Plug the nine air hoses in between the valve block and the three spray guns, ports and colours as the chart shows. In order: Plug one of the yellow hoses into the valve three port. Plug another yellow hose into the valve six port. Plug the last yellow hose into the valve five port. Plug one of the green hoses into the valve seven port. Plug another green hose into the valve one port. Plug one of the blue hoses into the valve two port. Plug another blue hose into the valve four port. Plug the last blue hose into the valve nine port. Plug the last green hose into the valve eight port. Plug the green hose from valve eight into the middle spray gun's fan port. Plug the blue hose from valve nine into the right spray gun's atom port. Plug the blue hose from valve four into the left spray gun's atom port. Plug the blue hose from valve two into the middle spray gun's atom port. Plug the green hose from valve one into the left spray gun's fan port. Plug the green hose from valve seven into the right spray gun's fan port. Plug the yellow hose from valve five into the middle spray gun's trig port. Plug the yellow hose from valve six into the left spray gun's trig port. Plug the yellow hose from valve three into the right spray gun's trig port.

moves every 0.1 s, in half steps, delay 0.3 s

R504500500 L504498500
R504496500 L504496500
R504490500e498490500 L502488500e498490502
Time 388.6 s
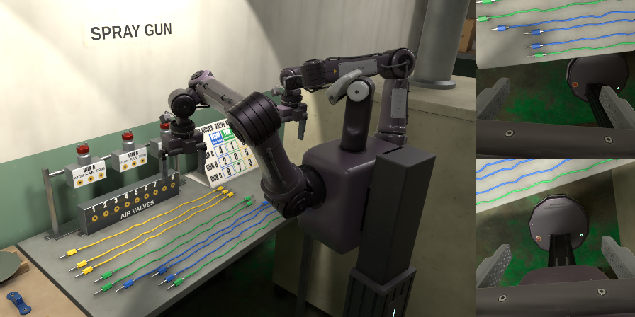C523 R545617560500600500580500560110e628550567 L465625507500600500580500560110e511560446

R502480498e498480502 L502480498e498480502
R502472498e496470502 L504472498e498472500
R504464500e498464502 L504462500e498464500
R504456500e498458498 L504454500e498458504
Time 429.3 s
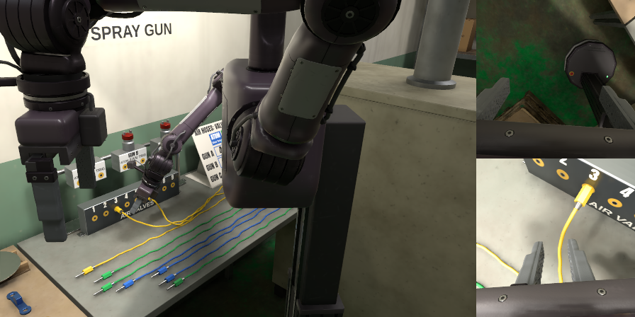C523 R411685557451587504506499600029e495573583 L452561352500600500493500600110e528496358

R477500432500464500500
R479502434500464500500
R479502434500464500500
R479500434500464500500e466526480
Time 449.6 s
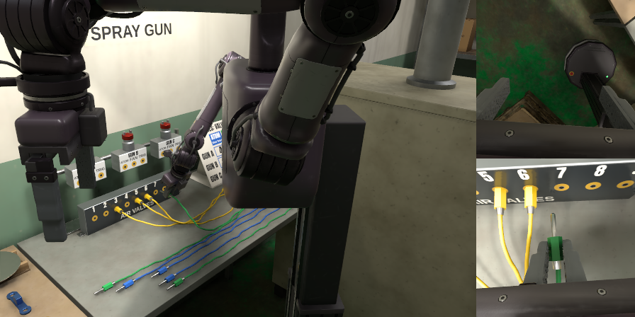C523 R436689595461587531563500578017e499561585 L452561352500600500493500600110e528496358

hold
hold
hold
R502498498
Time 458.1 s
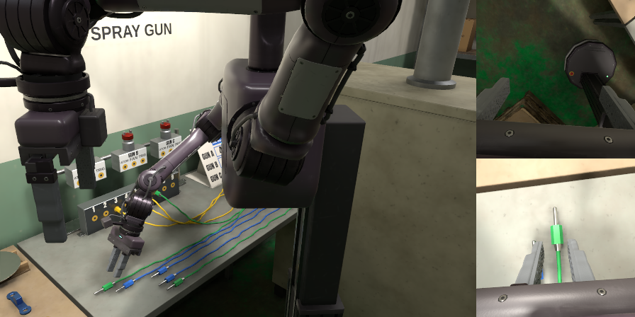C523 R412698487466587463427500568029e482605564 L452561352500600500493500600110e529496358

R488530488
R486534486
R488530486
R492522490
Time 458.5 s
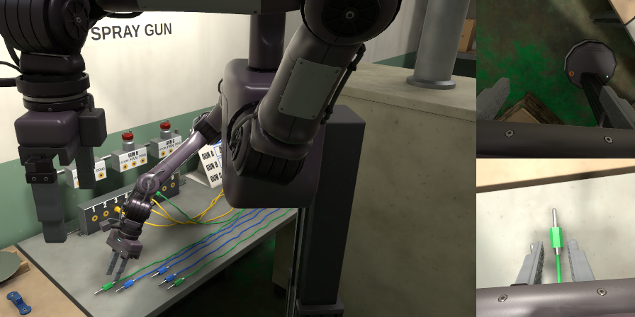C523 R411701486466587463427500568029e482606562 L452561352500600500493500600110e528496358

R498510496
hold
hold
R502500502500500500472
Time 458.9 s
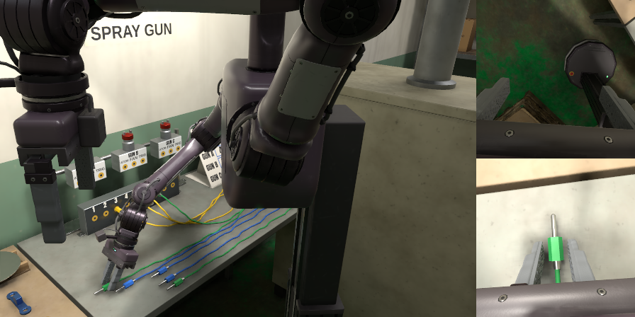C523 R408707484466587463427500568029e479610557 L452561352500600500493500600110e529496358

hold
R500498500
hold
hold
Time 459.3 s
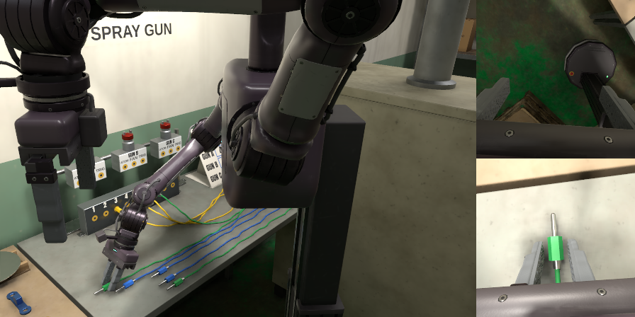C523 R408708484466587463427500568029e479610557 L452561352500600500493500600110e529496358

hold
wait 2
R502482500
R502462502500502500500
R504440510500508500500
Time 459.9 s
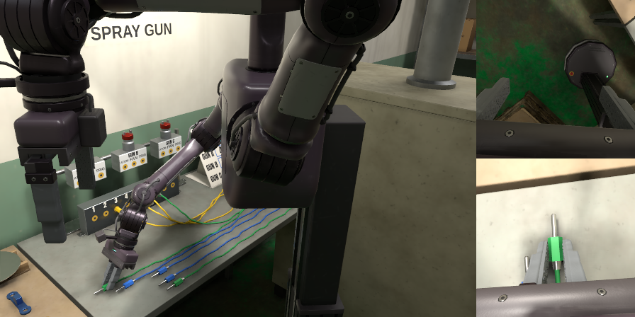C523 R408707484466587463427500568017e479610556 L452561352500600500493500600110e529496358

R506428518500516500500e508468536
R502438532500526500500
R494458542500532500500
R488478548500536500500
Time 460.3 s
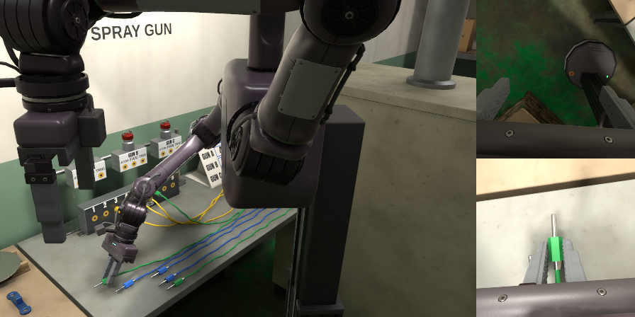C523 R408700484465587464429500570017e480608560 L452561352500600500493500600110e529496358

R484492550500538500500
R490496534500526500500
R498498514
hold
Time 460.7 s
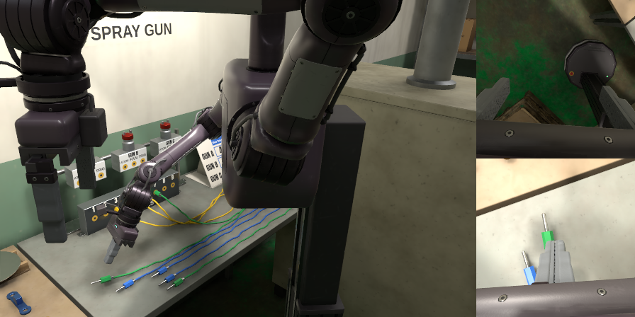C523 R407690493458587474447500585000e484603566 L452561352500600500493500600110e528496358

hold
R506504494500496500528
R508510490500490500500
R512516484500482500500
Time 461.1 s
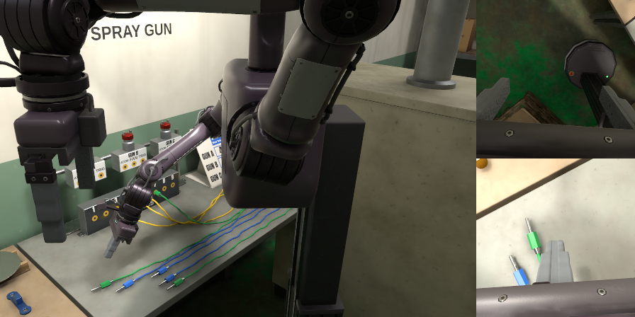C523 R405690497455587479457500590000e485602567 L452561352500600500493500600110e528496358

R514522480500478500500
R516524478500476502500
R516522478500478502500
R512516482500484500500
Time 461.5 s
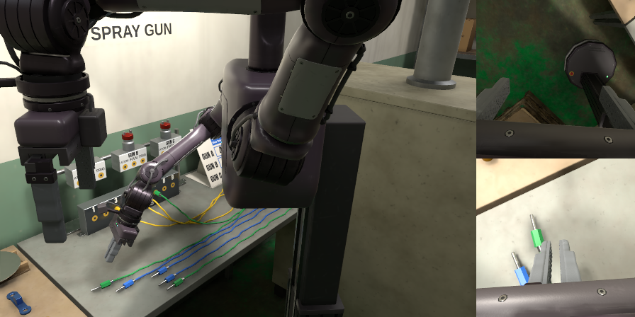C523 R407692495457587475450500587017e485603566 L452561352500600500493500600110e528496358

R508512490500488500500
R506506496
hold
R502498500
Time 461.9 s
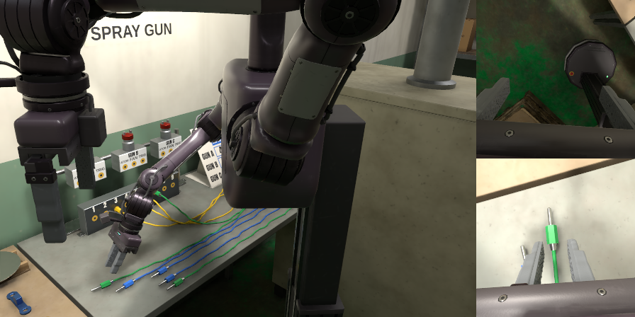C523 R410697490461587469437500578028e483605564 L452561352500600500493500600110e528496358

hold
R500500500
R496510496
R490520492
R488530486498500498500
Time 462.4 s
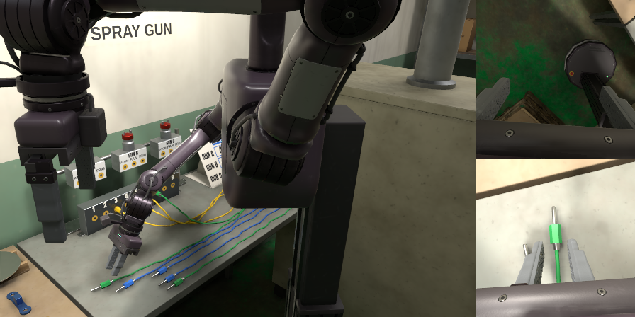C523 R410698490462587468435500576028e483605564 L452561352500600500493500600110e529496358

R486534486
R488530488
R492522492
R498510496
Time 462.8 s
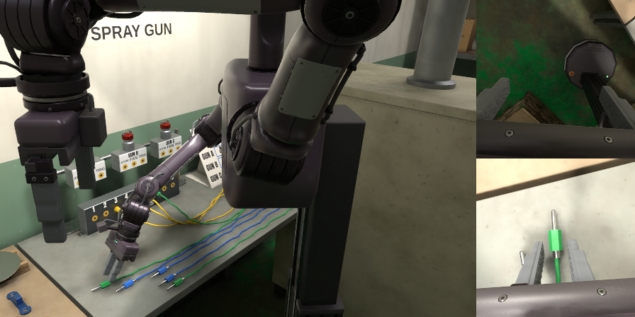C523 R407703488462587467435501576028e482608561 L452561352500600500493500600110e528496358

R500502500
hold
R502498500500500500472
hold
